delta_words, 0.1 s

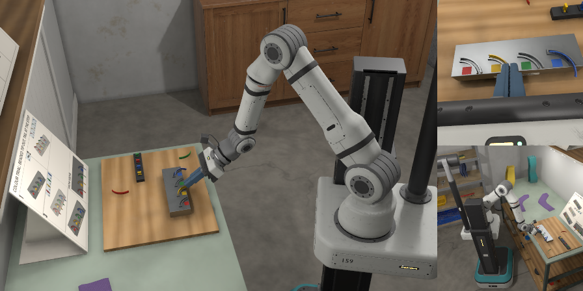R -133 1038 1277, -77 62 -16, -20 1 98, 1. Base. Camera 1877, -2 57 82, 100 4 0

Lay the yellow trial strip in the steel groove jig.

R down 2 tipaway 0 close 1 B500500500
